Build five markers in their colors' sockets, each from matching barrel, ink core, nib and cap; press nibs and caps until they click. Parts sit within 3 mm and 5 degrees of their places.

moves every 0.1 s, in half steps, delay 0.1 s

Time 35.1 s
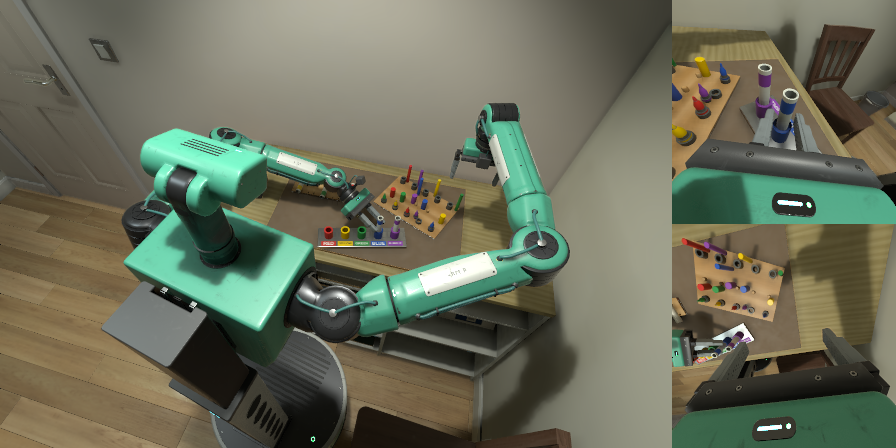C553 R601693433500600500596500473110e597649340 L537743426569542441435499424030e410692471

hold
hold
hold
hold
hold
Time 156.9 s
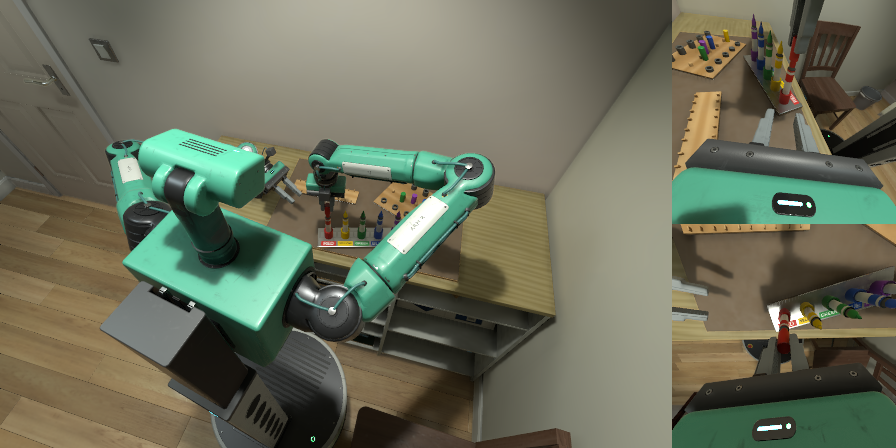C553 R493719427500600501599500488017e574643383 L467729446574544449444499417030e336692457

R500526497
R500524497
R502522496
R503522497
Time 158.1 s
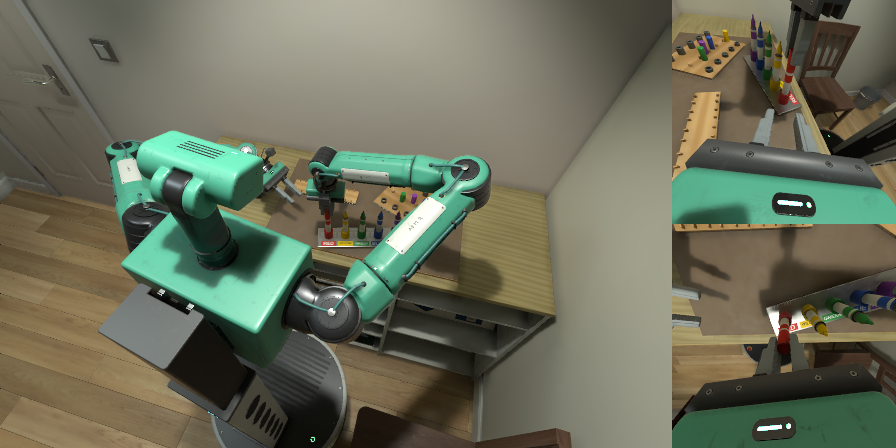C553 R493723427500600502599500488017e573645384 L467729445574544449444499417030e336693457

hold
R503534494
hold
R502530496499500501513
R502516496
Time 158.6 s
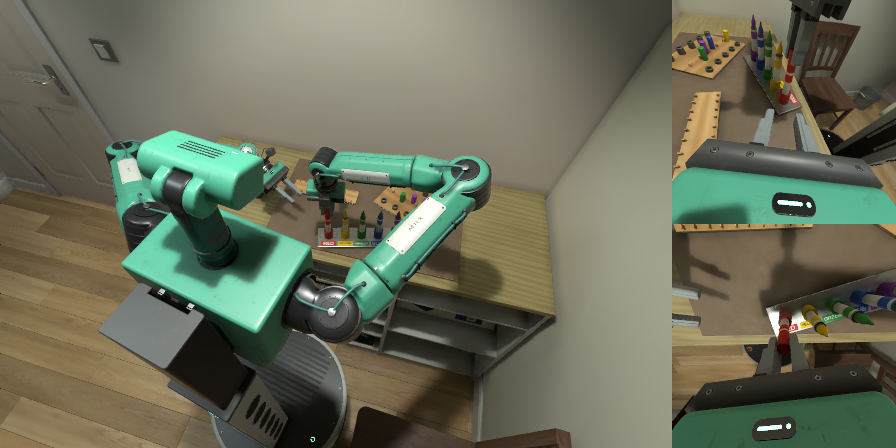C553 R493724427500600502599500488021e573647385 L467729446574544449444499417030e336693457

R501484499
R500470494500500500500
R499484493
hold
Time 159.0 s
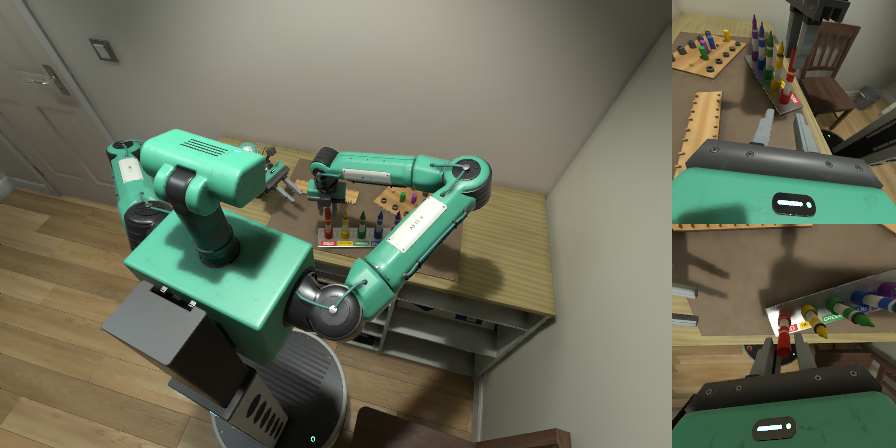C553 R493724427500600501599501488030e574646384 L467729446574544449444499417030e336693457

hold
hold
hold
R500470497
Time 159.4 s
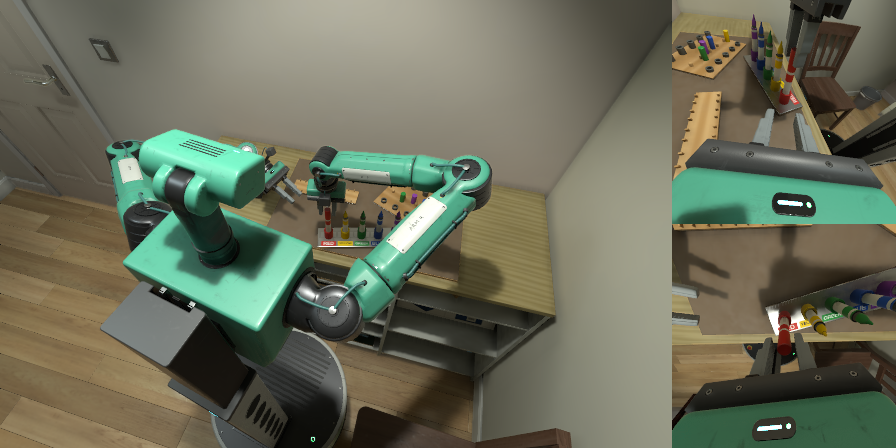C553 R493723427500600501599501488030e573645384 L467729446574544449444499417030e336693457

R506444497500502500500
R534440501500504500500
R563458507500504500500
R592486511500506500500e545502442
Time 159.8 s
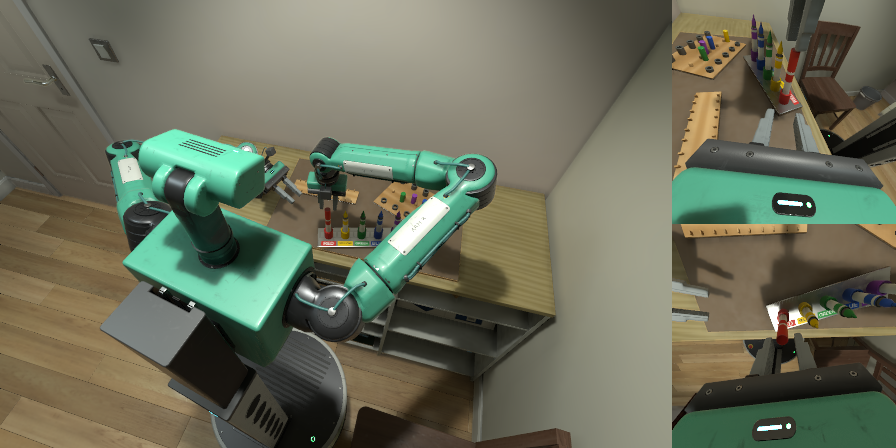C553 R496715427500600501599500487030e575642381 L467729446574544449444499417030e336693457

R606512512
R610524513500504500500
R610528513500504500500
R608526514501504499500
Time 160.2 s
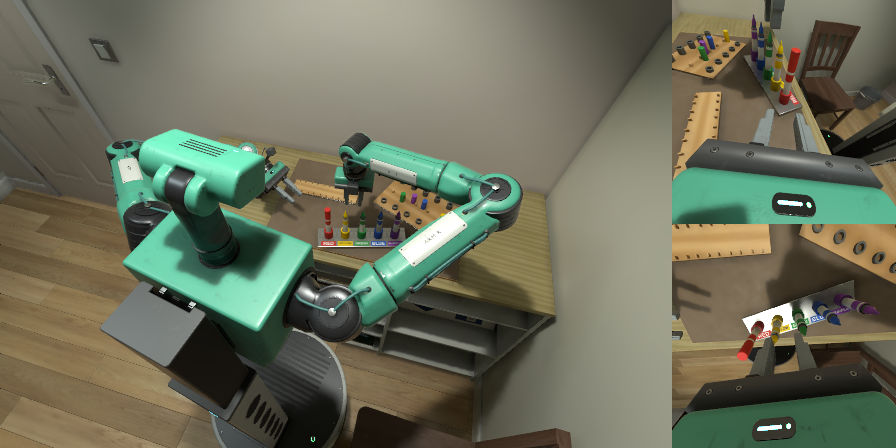C553 R517715430499600501599501484030e585645368 L468729446574544449444499417030e336692457

R610526513501504499500e529528455
R610526513500504500500e523522460
R611526515500504500500e520520463
R611526515500504497500
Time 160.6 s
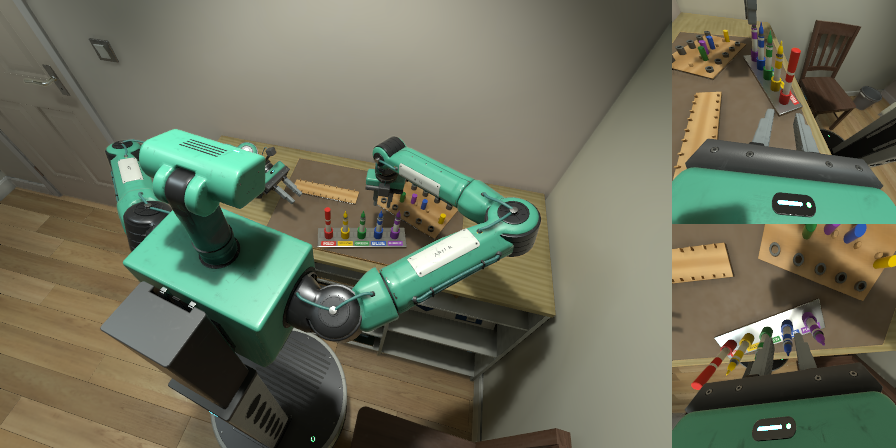C553 R540721434499600501598501481030e592651357 L467729446574544449444499417030e336692457

R608524514500504497500
R608526514500504500500
R608526514500504500500
R611526515501504499500
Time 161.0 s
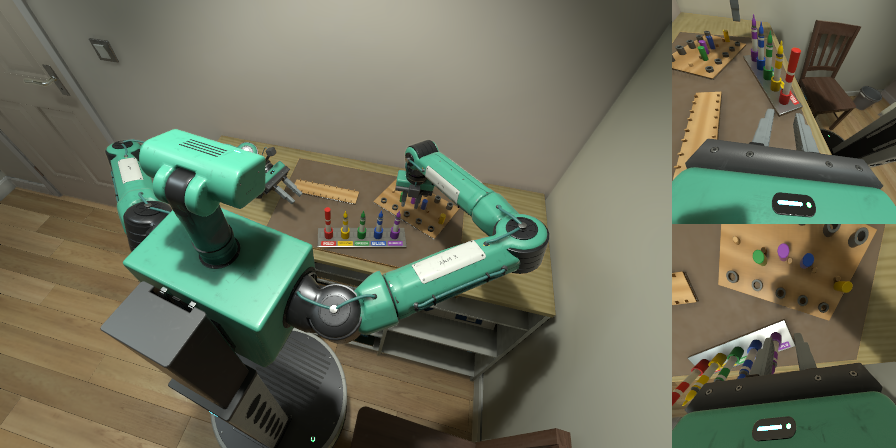C553 R563727437499600500598501478030e596656350 L468729446574544449444499417030e336692457

R608526514501504499500e503516500
R599540513501504499500
R586552511500504497500
R555556507500504497500
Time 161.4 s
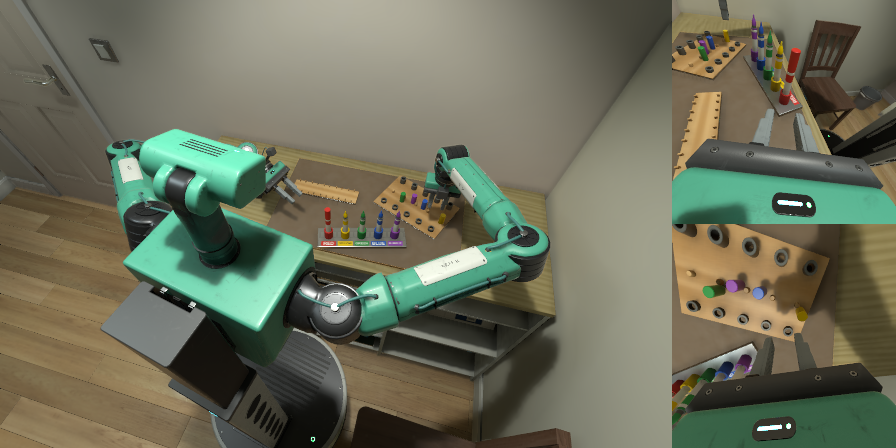C553 R586733441499600501597501475030e597660349 L468729446574544449444499417030e336692457

R525548504
R503528500501502499500
hold
R497498497
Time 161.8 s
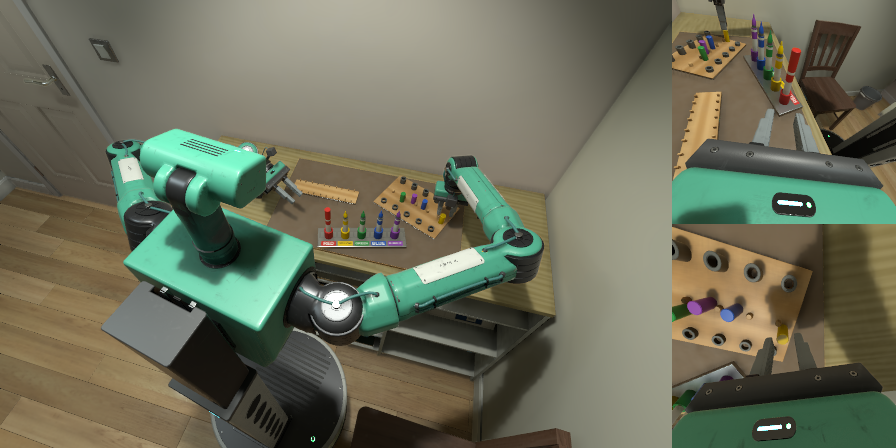C553 R594744442500600501596500473030e597665350 L468729446574544449444499417030e336692457

R499498499500500500500
hold
hold
R497506497
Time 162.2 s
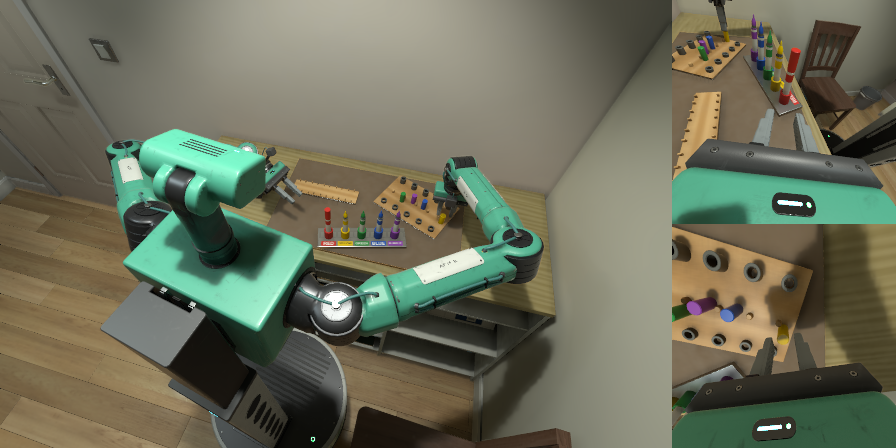C553 R594744442500600501596500473030e597665350 L468729446574544449444499417030e336692457

R497514497
R497522497
R499526499
R499522499
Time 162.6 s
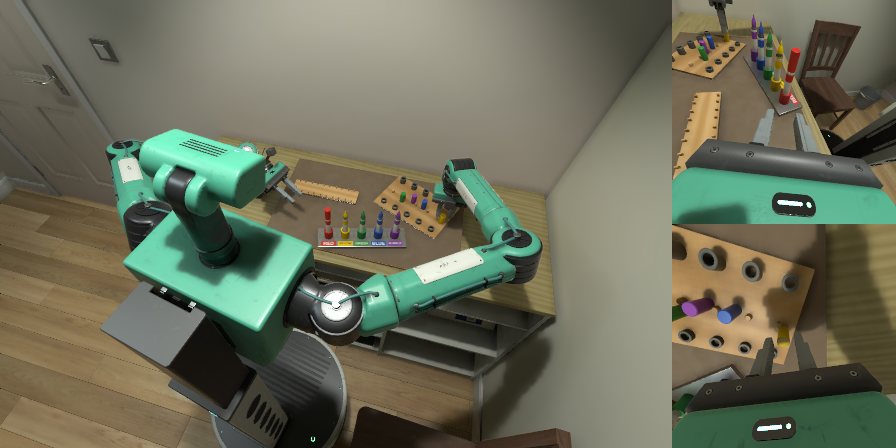C553 R594747442500600501596500473030e597667351 L468729446574544449444499417030e336692457

R499512499
R499504499
hold
hold
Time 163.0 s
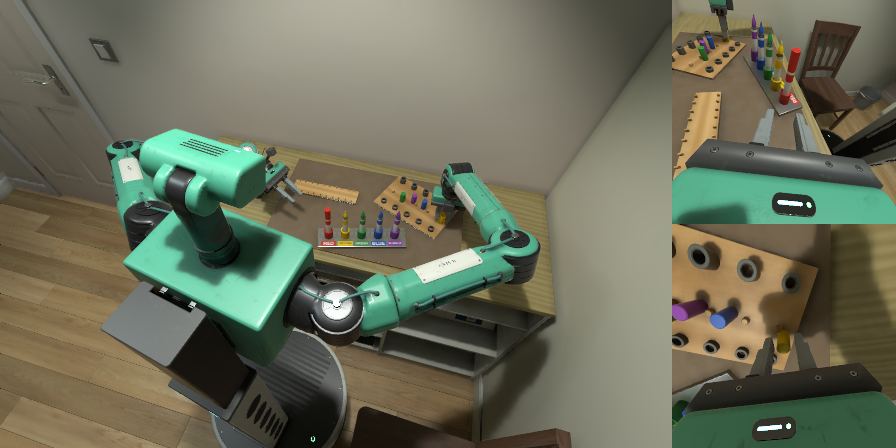C553 R594750442500600501596500473030e597668351 L468729446574544449444499417030e336692457

R499500499500500500470
hold
R497498497
hold
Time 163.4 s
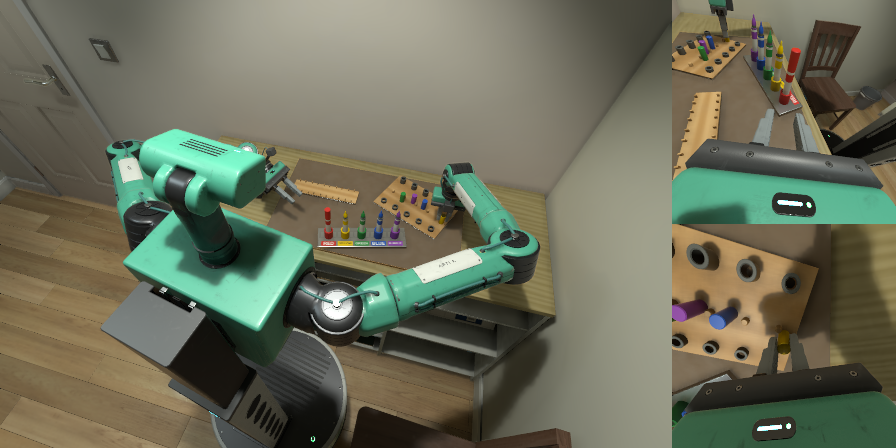C553 R594750442500600501596500473018e597668351 L468729446574544449444499417030e336692457

hold
hold
R500468500
R496438498e499472499
R472418493e499462493
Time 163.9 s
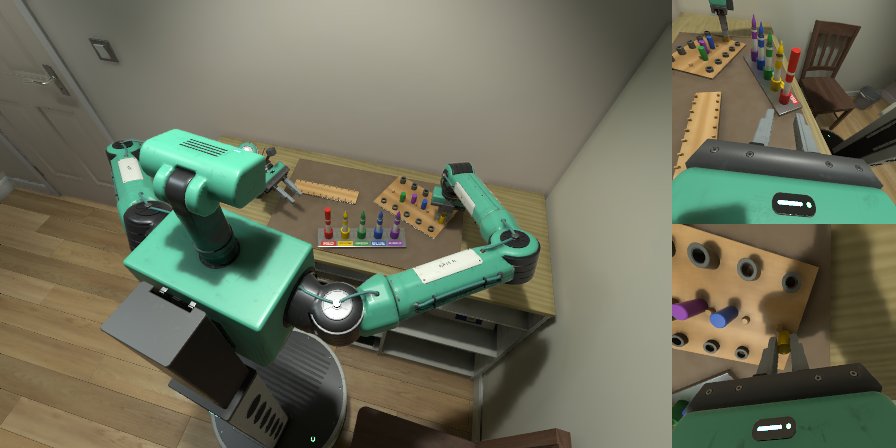C553 R593749442500600501596500473017e597668351 L468729446574544449444499417030e336692457

R445418488e499464490
R419430485e497468494
R402446482e496472501
R392458480499500501500e494476508
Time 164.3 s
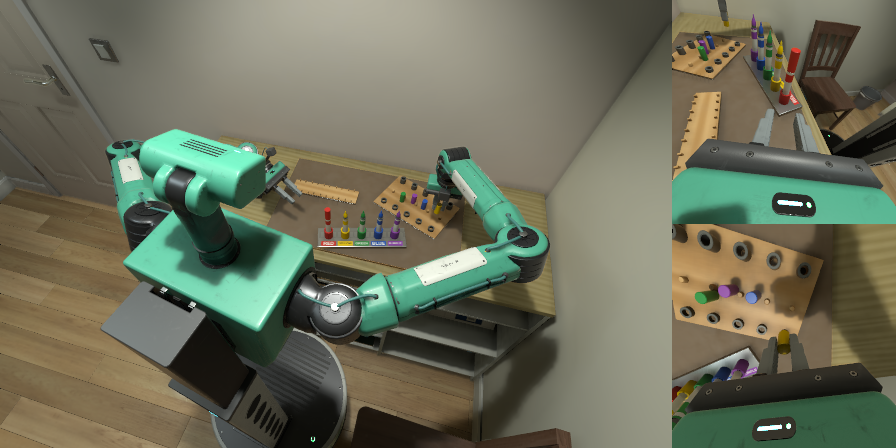C553 R581731440501600501596500473017e597658348 L468729446574544449444499417030e336692457

R392458480e492476512
R392458480e489476518
R392456480e488476522
R392458480e485472528
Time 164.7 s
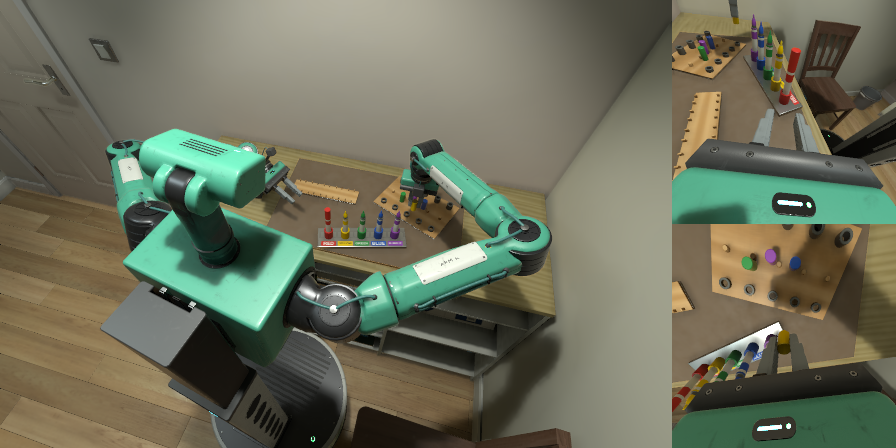C553 R558723436500600501596500473017e595653351 L468729446574544449444499417030e336693457

R392458480
R393458481
R395458480
R395458480
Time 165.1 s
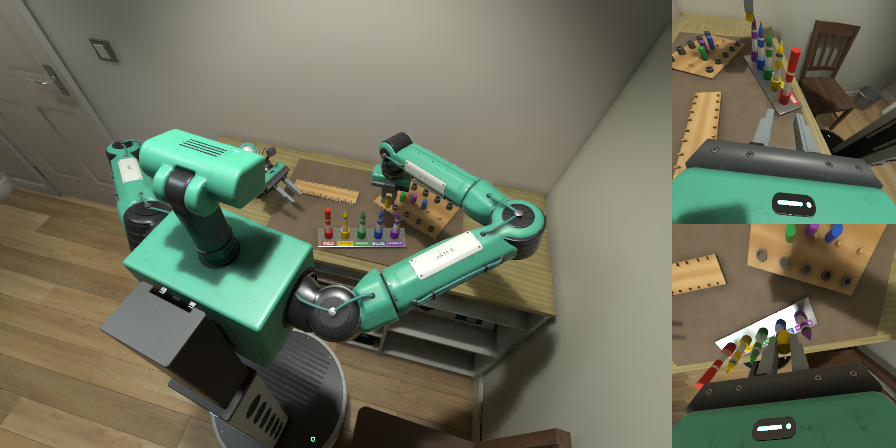C553 R539715432500600501596500473017e592648356 L468729446574544449444499417030e336692457

R395460480e465464548
R398474480e461468552
R406492480e462478551
R437518487e476500541
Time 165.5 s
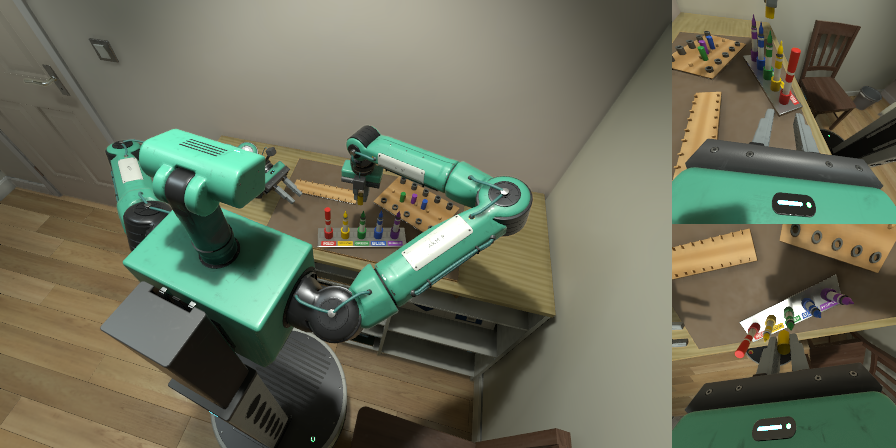C553 R516708429500600500596500473017e585641366 L468729446574544449444499417030e336692457

R472534493e490514525
R493528495e498516513
Re501510504
hold
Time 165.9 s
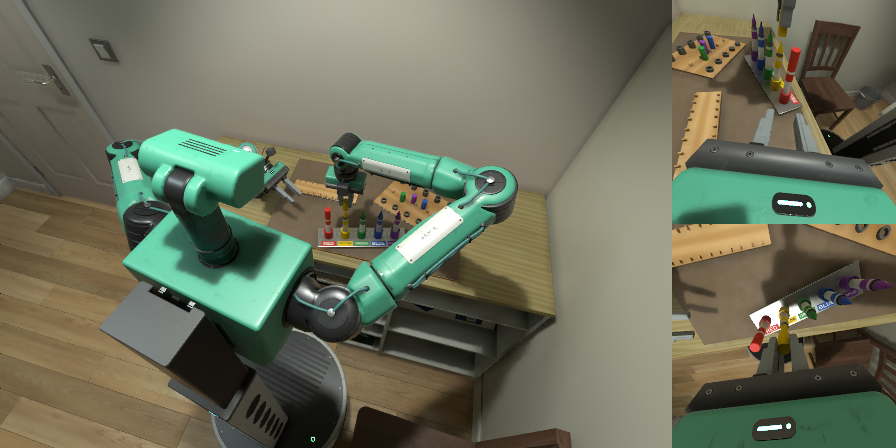C553 R508713427500600500596500473017e581642372 L468729446574544449444498417030e336692457

hold
R500510497
R500520497
R500532497
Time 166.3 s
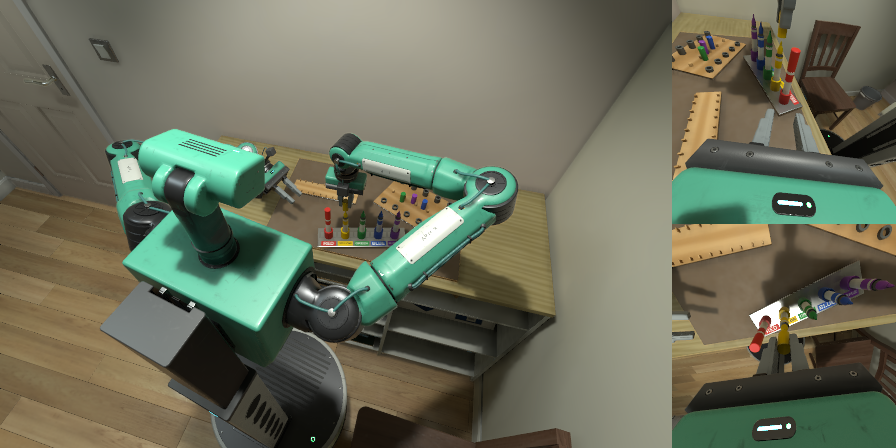C553 R508714427500600500596500473017e582643372 L467729446574544449444499417030e336692457

R500536497e498514510
R500536497
R499530496
R500526497
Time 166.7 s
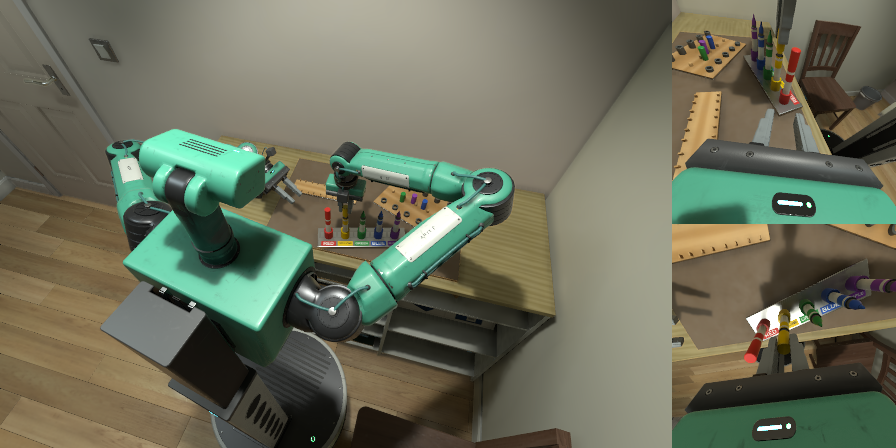C553 R508721427500600500596500473017e582645374 L467729446574544449444499417030e336692457

R500522497
R500530497
R503536497
R506538497
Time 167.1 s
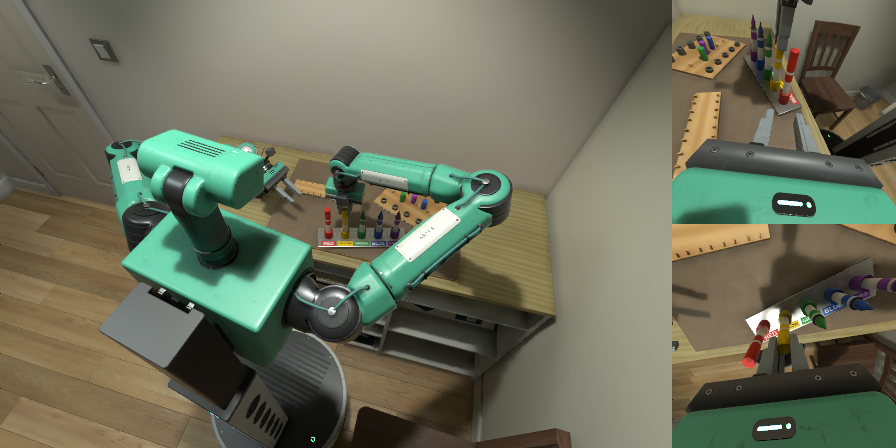C553 R507723427500600501596500473017e582646374 L467729445574544449444499417030e336692457

R504536496
hold
hold
hold
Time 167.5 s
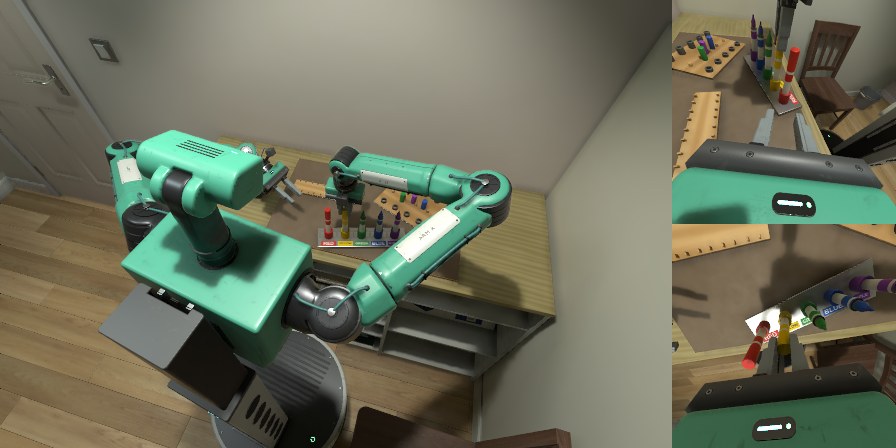C553 R507723427500600501596500473017e582647375 L467729446574544449444499417030e336693457

R502518496497500500513
R502502496
R501496499
hold
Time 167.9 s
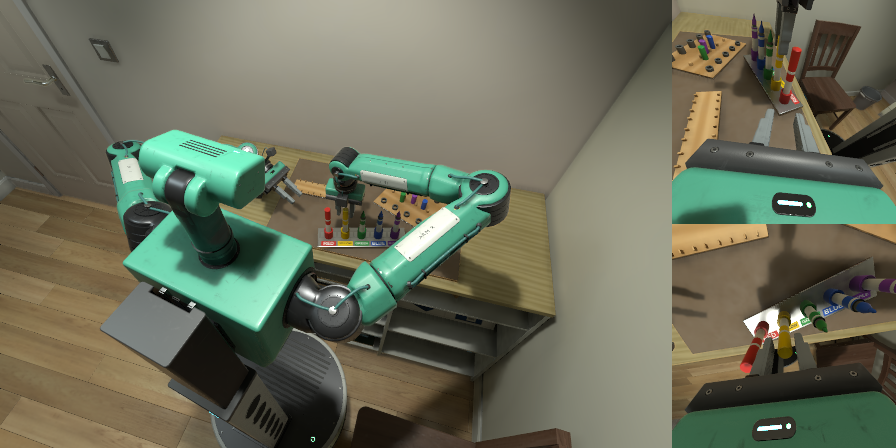C553 R508724427500600500596499473030e581647375 L468729446574544449444498417030e336693457

R499492493501500501500
hold
hold
hold
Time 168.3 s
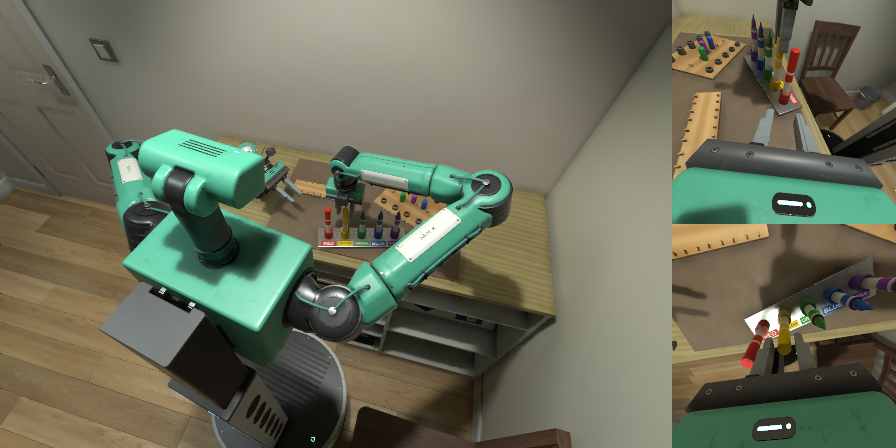C553 R507723427500600500596500473030e582647374 L467729446574544449444499417030e336692457

hold
hold
R500474497
R503452500e499476490
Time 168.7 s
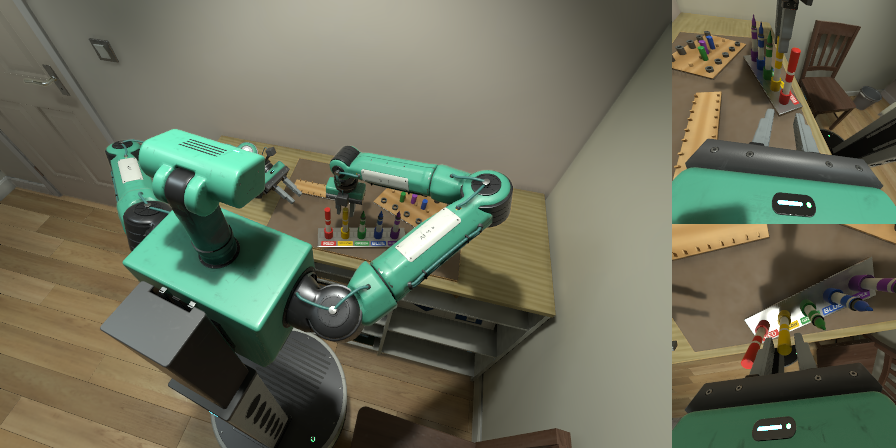C553 R508723427500600500596500473030e582647374 L467729446574544449444499417030e336692457

R517444509e499470484
R533456521e504482483
R554490538
R569526548
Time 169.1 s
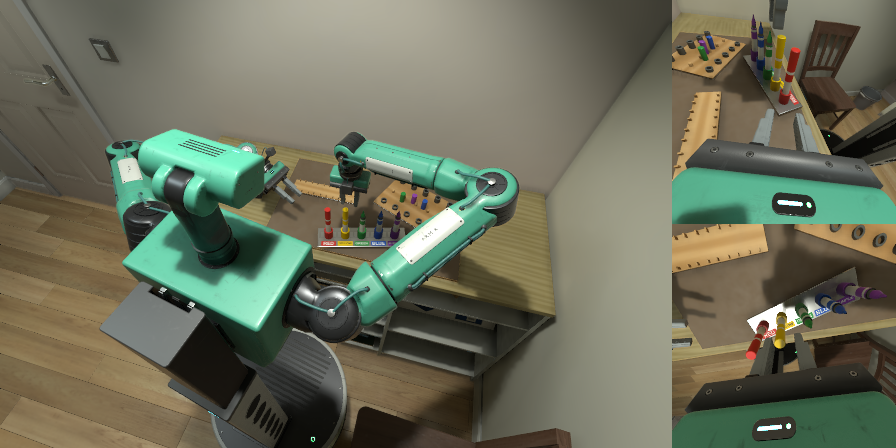C553 R512713430500600500596500473030e582642371 L467729446574544449444499417030e336692457

R576546553
R574548554
R573546553
R573544553e504530507
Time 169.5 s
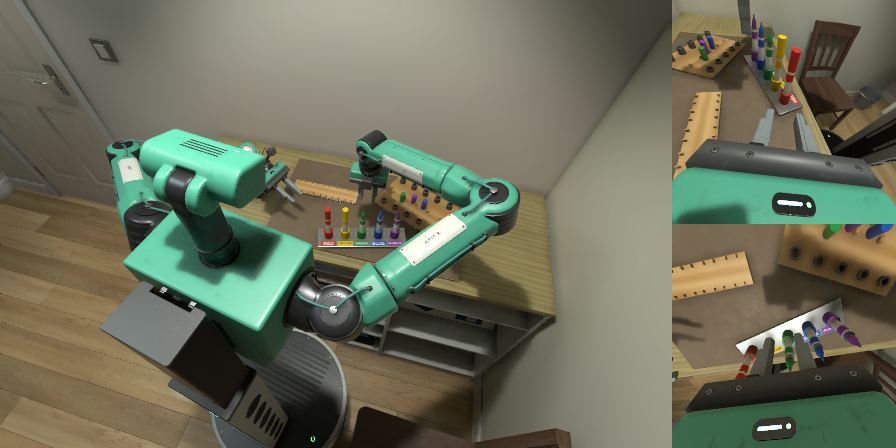C553 R527722442499600500596500473030e585649370 L468729446574544449444499417030e336693457

R576544553e501528510
R574546554e498532515
R573546553e496534517
R573546553e492532521
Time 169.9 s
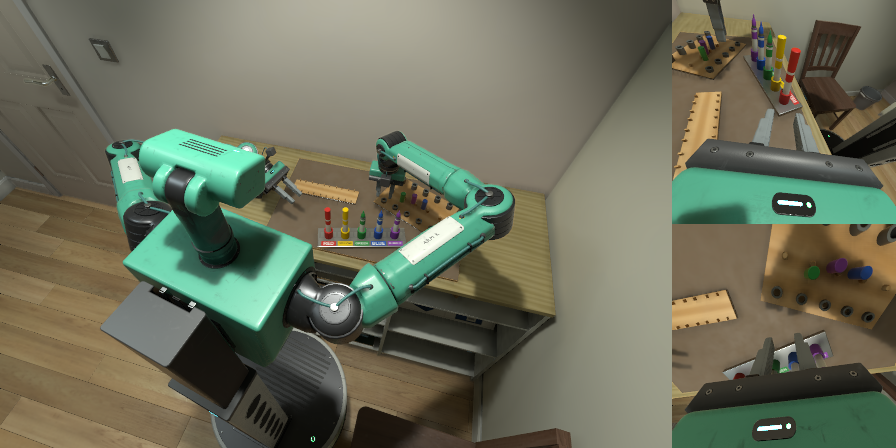C553 R543732454499600500596500473030e586656372 L467729446574544449444499417030e336692457

R573544553503500497500
R569542551
R553532540
R536522527
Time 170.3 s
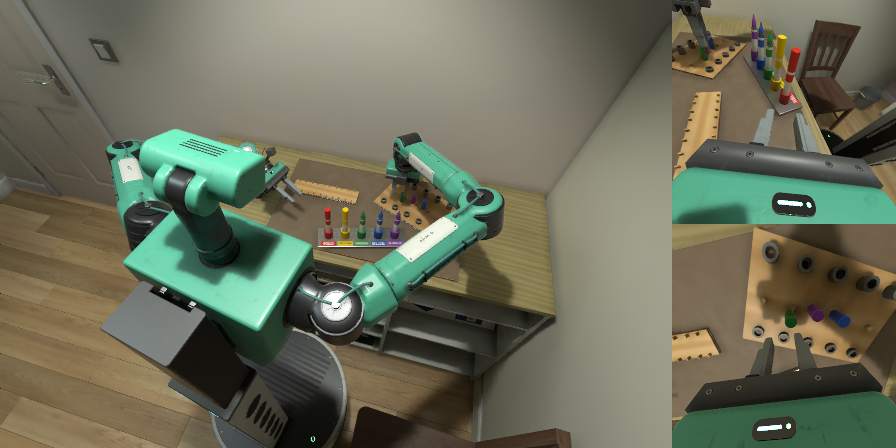C553 R558742465500600500596500473030e584662376 L468729446574544449444499417030e336692457

R518510513
hold
hold
hold
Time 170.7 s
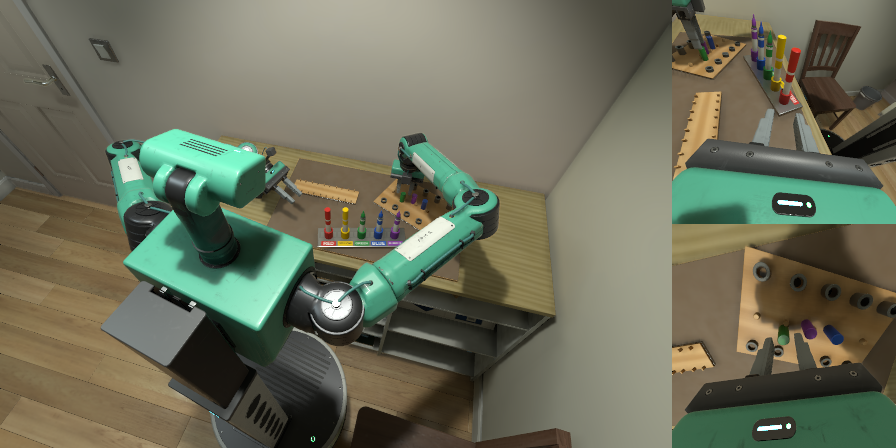C553 R562744467501600501596500473030e583665379 L467729446574544449444499417030e336692457

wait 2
R500506497
R499514496501498501500
R499522496
R499524499500500500500
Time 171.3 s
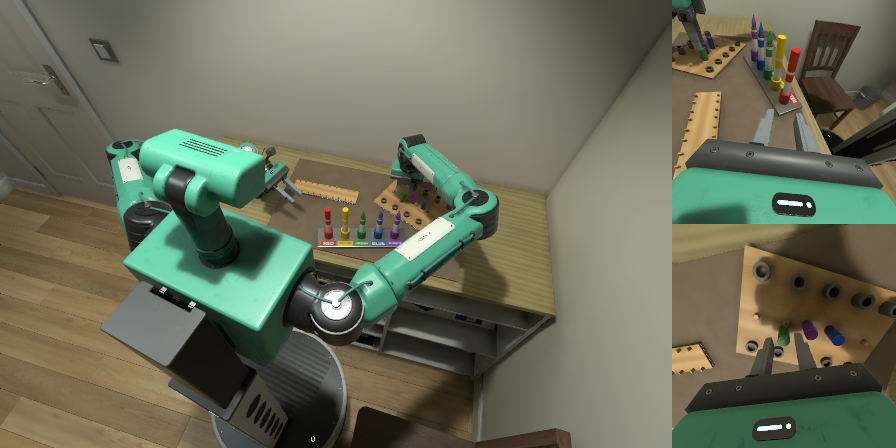C553 R561746467500600501597500474030e583667378 L467729446574544449444499417030e336692457

R499522499
R499514499
hold
R500500497
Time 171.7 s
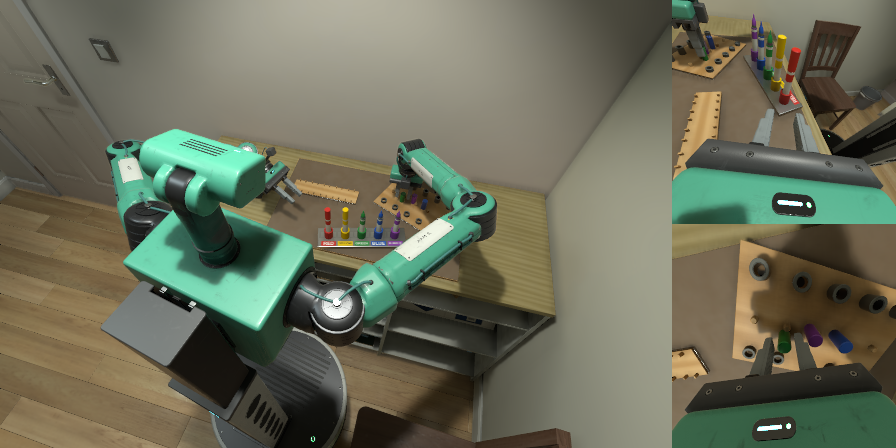C553 R561750467500600501596500473030e582668379 L467729446574544449444499417030e336692457

R500498497500500500470
hold
hold
hold
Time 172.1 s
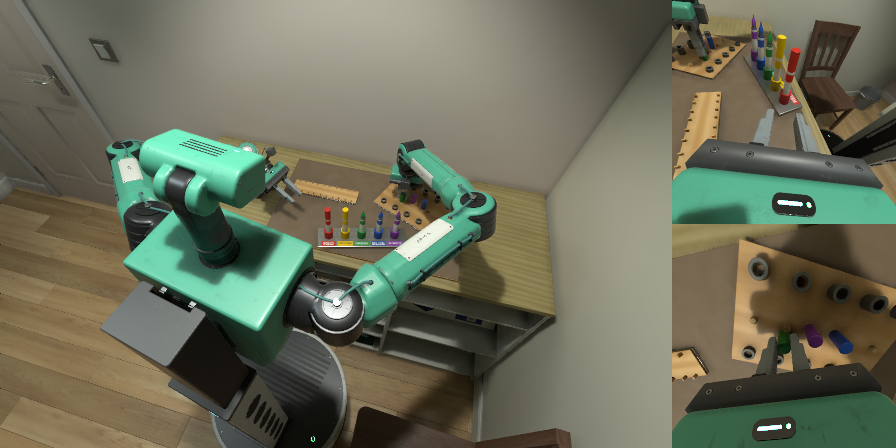C553 R561750467500600501596500473018e582668379 L467729446574544449444499417030e336692457

hold
hold
R500474497
R497448494
R481434479
